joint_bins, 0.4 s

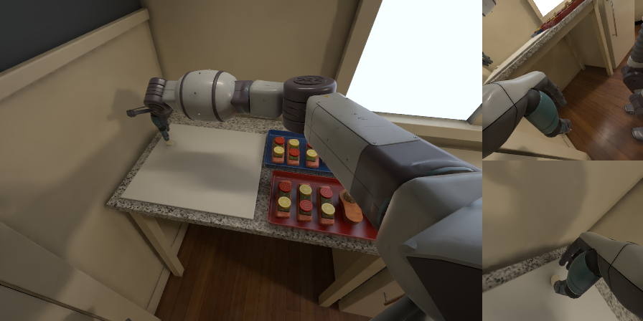R joints 85 23 -89 71 48 -60 59, 885 -42 979, 0 -1 -100, 100 0 0, 39, tips 21 28 153, 30 88 155, 5 88 155. L joints -29 29 8 130 61 -65 -56, 271 244 787, 5 -6 -100, -49 87 -8, 35, tips 22 -30 153, 30 -85 155, 6 -86 154. Torso joints 561. Base. Head -25 46. Camera 111 -34 1542, 63 -29 -72, -42 -91 0

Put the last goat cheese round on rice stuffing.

121 126 128 124 122 134 130 84 128 128 128 128 128 128 128 128 128 128 128 128 128 128 128 128 74 128 128 128 128 128 128 128 128 128 128 128 128 128 128 128
